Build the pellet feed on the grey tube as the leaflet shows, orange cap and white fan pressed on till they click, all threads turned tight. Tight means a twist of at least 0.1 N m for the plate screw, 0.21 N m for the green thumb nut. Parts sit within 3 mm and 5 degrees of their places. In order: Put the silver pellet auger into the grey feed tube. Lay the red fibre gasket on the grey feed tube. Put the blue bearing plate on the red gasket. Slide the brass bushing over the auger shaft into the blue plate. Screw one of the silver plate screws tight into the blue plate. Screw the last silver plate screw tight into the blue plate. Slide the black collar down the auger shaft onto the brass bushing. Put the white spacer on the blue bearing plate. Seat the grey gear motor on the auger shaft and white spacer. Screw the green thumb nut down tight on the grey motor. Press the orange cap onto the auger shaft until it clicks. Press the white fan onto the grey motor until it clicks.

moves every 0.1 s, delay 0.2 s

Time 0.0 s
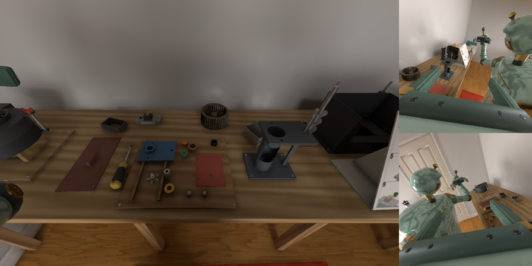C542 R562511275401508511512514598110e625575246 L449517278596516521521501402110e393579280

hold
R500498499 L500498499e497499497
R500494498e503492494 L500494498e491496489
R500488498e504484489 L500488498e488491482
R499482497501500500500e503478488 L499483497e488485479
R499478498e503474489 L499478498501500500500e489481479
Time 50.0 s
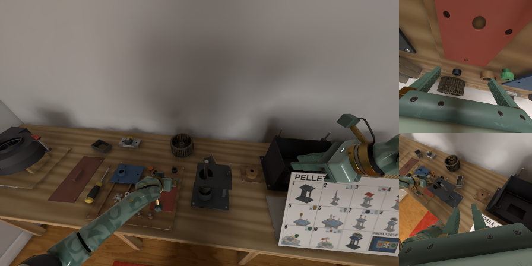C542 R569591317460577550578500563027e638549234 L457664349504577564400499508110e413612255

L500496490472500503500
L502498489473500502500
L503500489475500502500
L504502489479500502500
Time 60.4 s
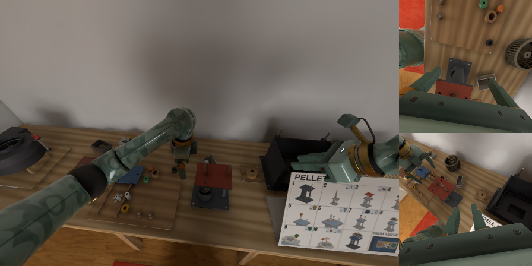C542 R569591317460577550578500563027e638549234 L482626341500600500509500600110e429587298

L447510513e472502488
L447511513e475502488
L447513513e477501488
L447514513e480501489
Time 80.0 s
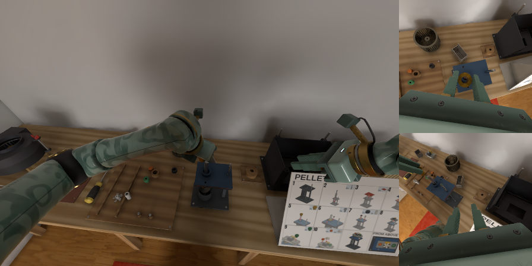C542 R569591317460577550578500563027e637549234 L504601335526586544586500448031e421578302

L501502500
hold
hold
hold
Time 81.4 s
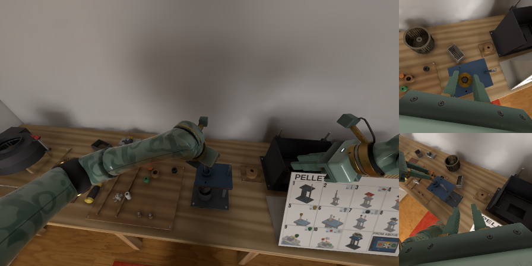C542 R569591317460577550578500563027e638549234 L506611336529585543583500444031e422584299

L499521499
L499513499
L500506499
L500502499499500500500
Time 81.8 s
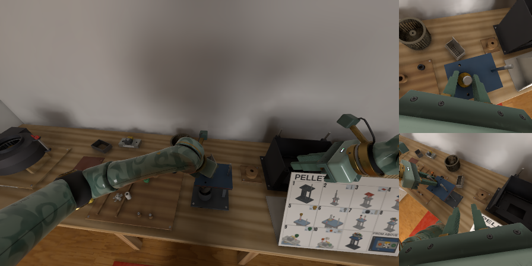C542 R569591317460577550578500563027e638549234 L506623336529585544583501444031e422589294

hold
hold
L500501500500500500513
hold
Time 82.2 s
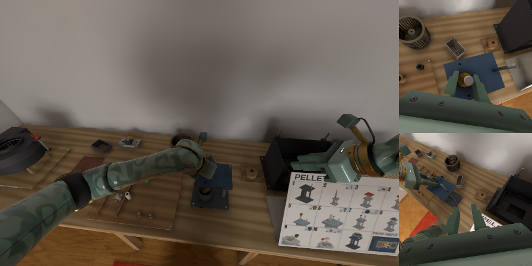C542 R569591317460577550578500563027e638549234 L506624336529585543583500444031e422590294

hold
hold
hold
hold
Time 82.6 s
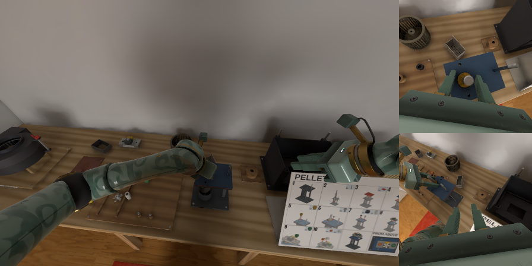C542 R569591317460577550578500563027e638549234 L506625336529585543583500444044e422590294

L498494498
L497488496500499500500
L496486493499495501500
L494488488498489501500
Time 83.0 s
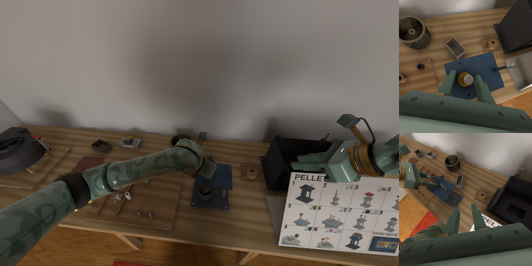C542 R569591317460577550578500563027e638549234 L506623335529585543583500445044e421589294

L490494479496480502500
L486502471495473502500e514512494
L482509465494467502500
L479515462493464502500
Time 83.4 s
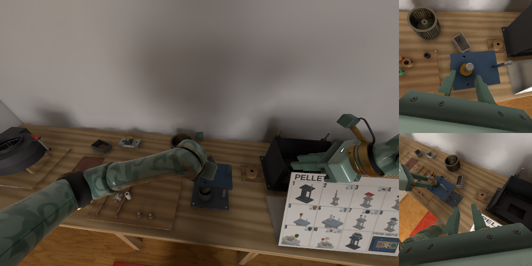C542 R569591317460577550578500563027e638549234 L503619328518588545593500464044e423589295

L477517464492463501500e505500500
L474518467492462500500e495478517
L470519471492460499500e488468524
L467520474491459498500e484477514
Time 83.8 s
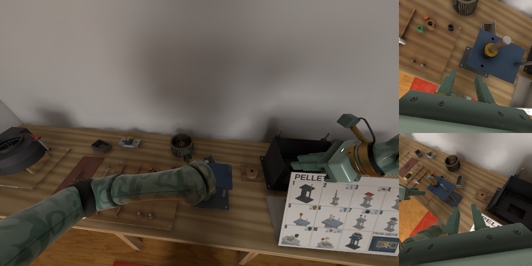C542 R569591317460577550578500563027e638549234 L494626313495592538599499515044e427594292

L465520478491459497500e478490501
L465519482492459495500e471499491
L463519487494458494500e464503484
L462519493495457493500e460503478
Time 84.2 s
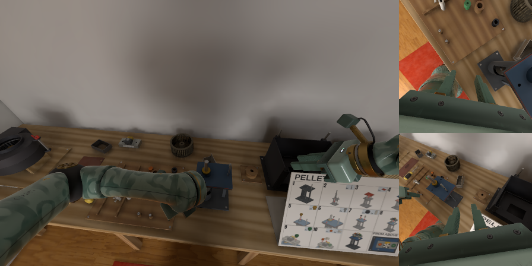C542 R569591317460577550578500563027e638549234 L481634303482596521574499568044e420585297

L462519499496457492500e457503472
L461520505497457492500e458504466
L461522512498459492500e461501466
L462524517500460492500
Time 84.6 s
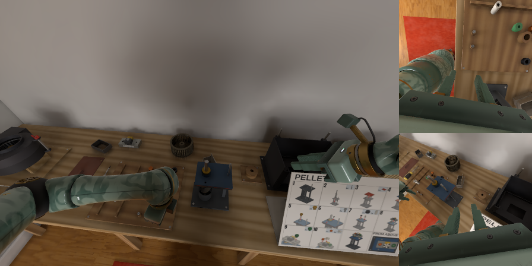C542 R569591317460577550578500563027e638549234 L465642301486599503518499598044e403586288

L469528518502464493500
L477530515502470494500
L487525510502481496500
L495517504501490498500
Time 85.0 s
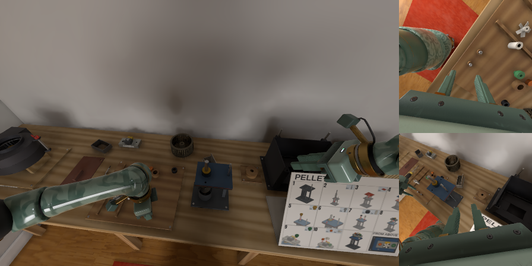C542 R569591317460577550578500563027e638549234 L450653308497600499463500593044e390586275

L500508500
L501502500501499500500
hold
hold
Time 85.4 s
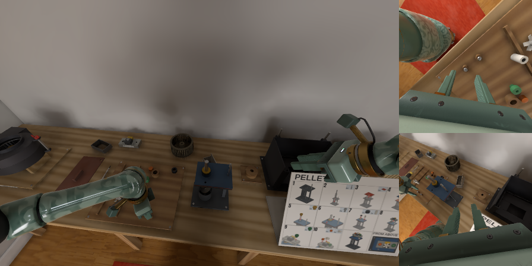C542 R569591317460577550578500563027e638549234 L447660310500600500450500587044e388588271

L500500499
hold
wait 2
L500504500500500500470
L500509501
